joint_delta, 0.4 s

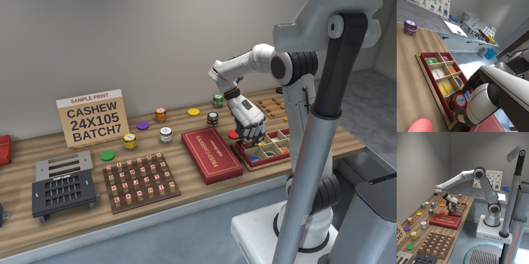R joints -5 22 102 -50 110 123, 487 -34 67, -1 1 -100, -86 -51 0, 29, tips 21 31 176, 21 100 178, 9 64 88, -14 61 80, -31 60 72. Torso joints 443. Camera -435 537 914, 74 -29 -61, -35 -93 1

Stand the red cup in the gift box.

R507490493485522479504t500498500i500503500m500500500r500500500l501500500
